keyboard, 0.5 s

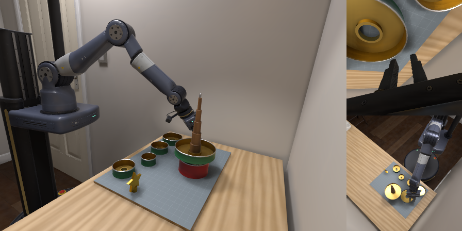R 133 326 783, 49 87 9, -18 0 98, 26. Camera 1177, 2 28 96, 100 -6 0

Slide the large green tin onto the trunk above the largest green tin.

> a32 r11 s25 e17
